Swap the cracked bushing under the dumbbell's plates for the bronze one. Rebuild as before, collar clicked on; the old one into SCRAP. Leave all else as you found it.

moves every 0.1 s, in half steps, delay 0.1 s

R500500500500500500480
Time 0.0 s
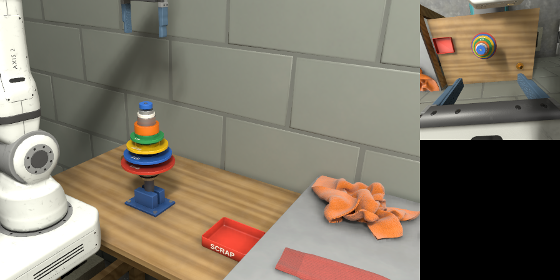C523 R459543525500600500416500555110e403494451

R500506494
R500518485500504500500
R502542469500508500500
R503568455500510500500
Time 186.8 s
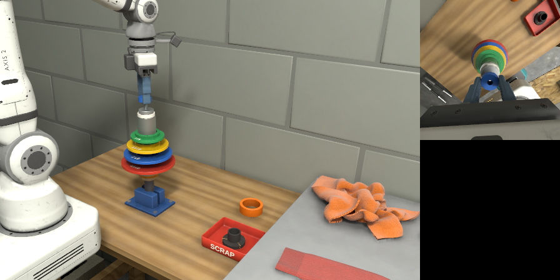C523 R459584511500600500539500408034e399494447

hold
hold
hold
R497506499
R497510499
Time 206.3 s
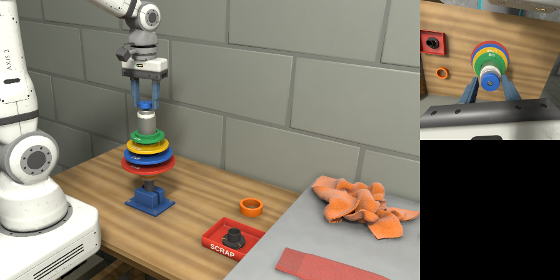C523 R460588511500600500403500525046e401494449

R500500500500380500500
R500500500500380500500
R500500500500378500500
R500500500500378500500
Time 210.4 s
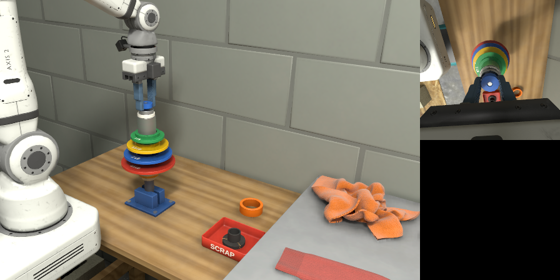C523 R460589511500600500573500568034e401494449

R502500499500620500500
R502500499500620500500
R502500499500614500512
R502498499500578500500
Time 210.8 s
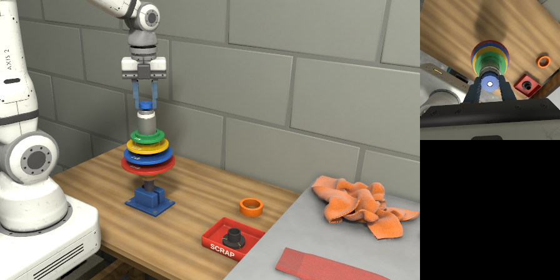C523 R460589511500600500600500503034e401494449

R502498499500536500500
hold
hold
R500500500500500500500
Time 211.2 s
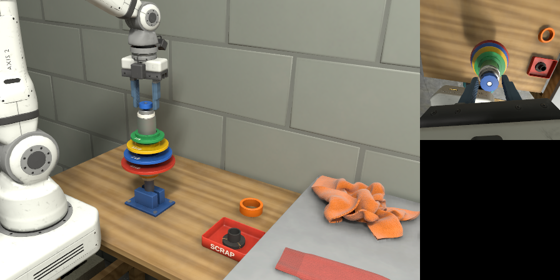C523 R460588511500600500595500468046e401494449

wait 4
R500500500500454500500
R500500500500408500500
R500500500500380500500
R500500500500378500500
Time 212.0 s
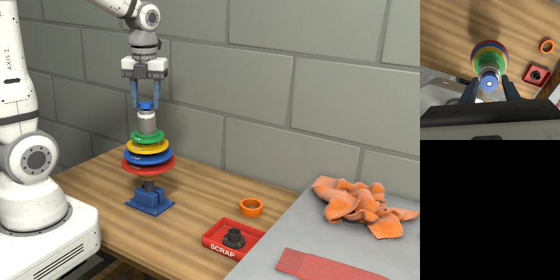C523 R460588511500600500600500496046e401494449

R500500500500378500500
R500500500500380500500
R500500500500380500500
R500500500500378500500
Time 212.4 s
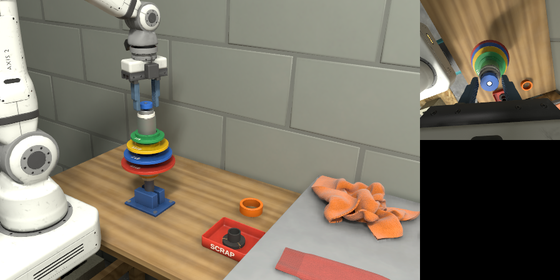C523 R460589511500600500570500572046e401494449

R500500500501378502500
R500500500501380502500
R500500500500380500500
R500498500500378500500
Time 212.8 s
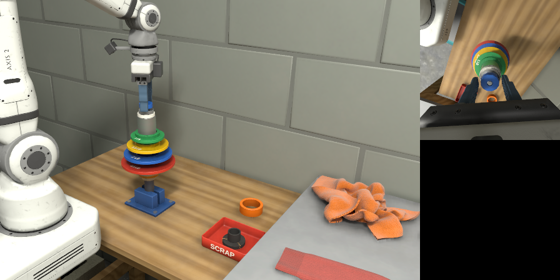C523 R460589511500600500494500600046e401494449

R500498500500378500500
R500500500500380500500
R500500500500380500500
R500500500500378500500
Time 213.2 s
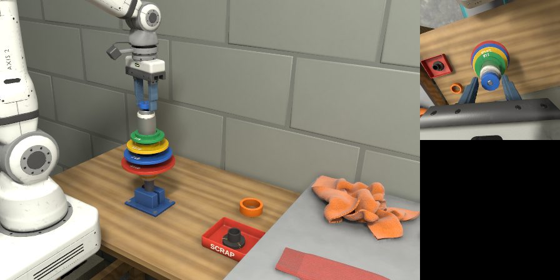C523 R460589511500600500416500554046e401494449

R500500500500378500500
R500500500500378500500
R500500500500380500500
R500500500500380500500
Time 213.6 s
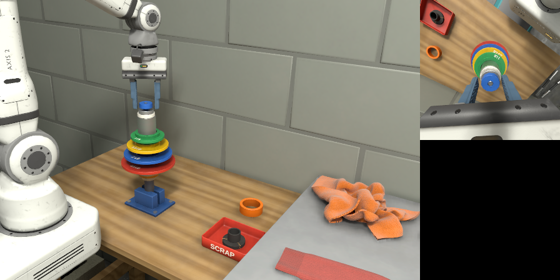C523 R460589511500600500401500484046e401494449

R500500500502380499500
R500498500502378499500
R500498500500378500500
R500500500500378500500
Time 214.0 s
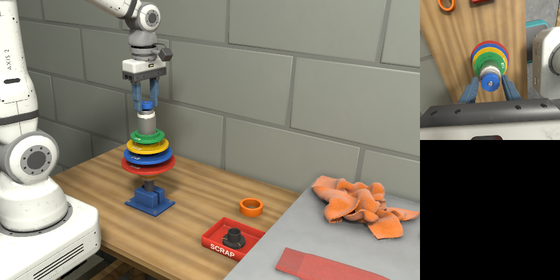C523 R460588511500600500446500416046e401494449

R500500500500382500500
R499500498500390500460
R500500500500426500460
R500500500500466500460
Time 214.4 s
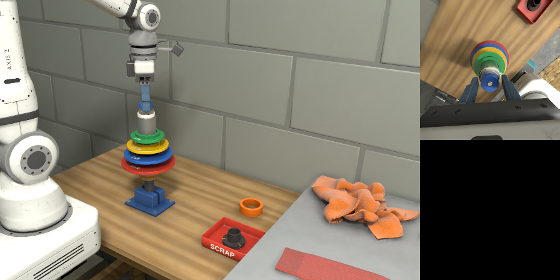C523 R460588511500600500523500403043e401494449

R500500500500492500466
hold
hold
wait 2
R500500500500546500500
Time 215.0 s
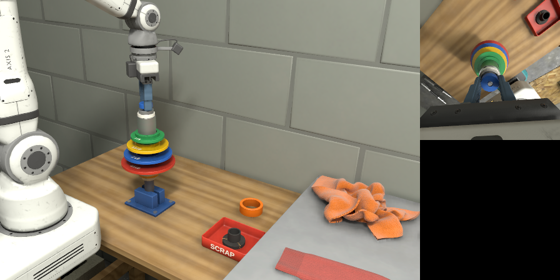C523 R460588511500600500538500407033e401494449

R500500500500592500500
R500500500500618500500
R500500500500618500500
R500500500500618500500
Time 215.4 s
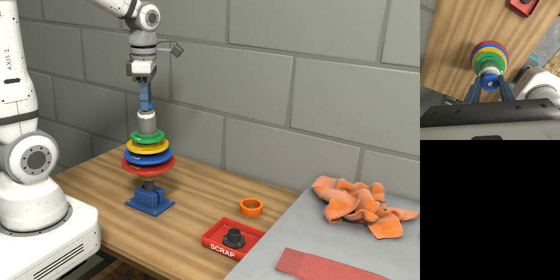C523 R460589511500600500489500401033e401494449

R500500500500618500500
R500500500500620500500
R500500500500620500500
R501500502500620500500
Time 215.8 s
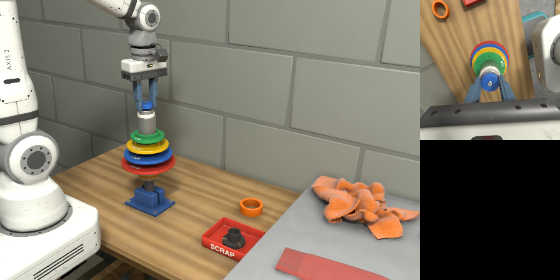C523 R460589511500600500420500440033e401494449

R501500502500618500500
R501500502500618500500
R501500502500614500500
R503500501500590500500
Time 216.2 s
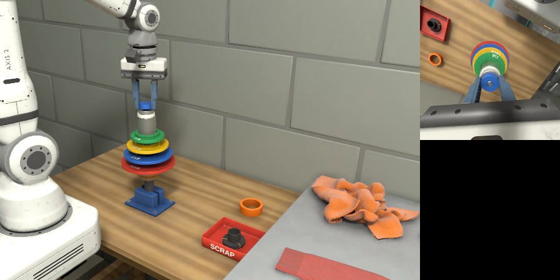C523 R460589511500600500401500517033e401494449

R503500501500560500500
R503500501500542500500
R503500501500540500500
R503500501500540500500
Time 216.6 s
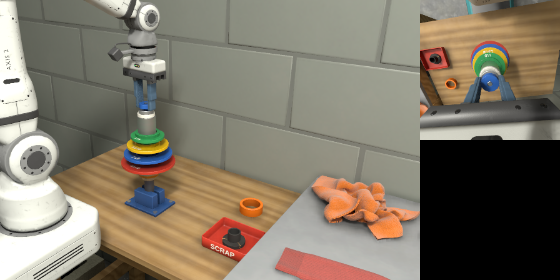C523 R460589511500600500421500562033e401494449

R503500501500538500500
R503500501500538500500
R503500501500538500500
R503500501500538500500
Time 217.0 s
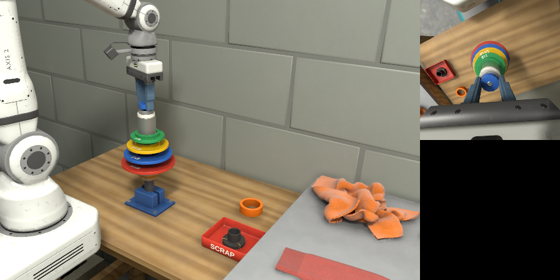C523 R460589511500600500441500581033e401494449

R503500501500538500500
R503500501500540500500
R503500501500540500500
R503500501500538500500
